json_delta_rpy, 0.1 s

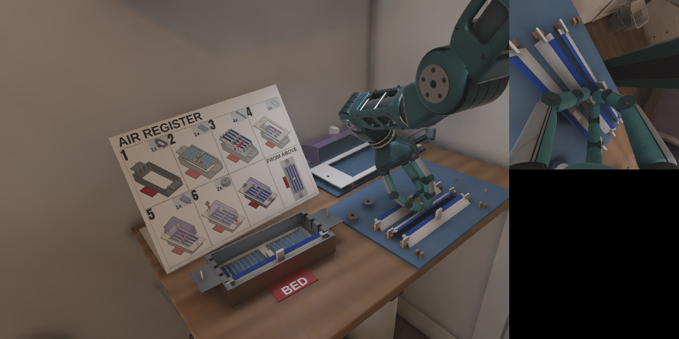R 373 -103 45, -67 -15 -73, -54 77 34, 9, tips 0 -16 152, 5 3 151, -14 8 152. Base. Camera -96 422 525, 83 -27 -49, -37 -92 -12

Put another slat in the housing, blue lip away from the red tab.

{"arm": {"grip": 0.00}}
